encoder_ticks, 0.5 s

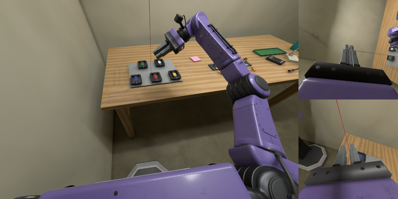R joints 95 33 108 57 -5 -109 125, 595 -108 281, -16 85 -49, 87 36 34, 16. L joints 170 12 91 53 -53 -76 152, 343 -25 799, 87 -49 1, -4 -9 -100, 3. Torso joints 629. Camera 125 -10 537, 61 -8 -79, -12 -99 0
3127,2424,3281,2692,1992,804,3472,16,3985,2179,3083,2650,1450,1181,3779,3,629

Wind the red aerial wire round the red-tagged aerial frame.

3113,2422,3267,2743,1956,880,3447,16,3986,2180,3083,2651,1449,1182,3779,0,629
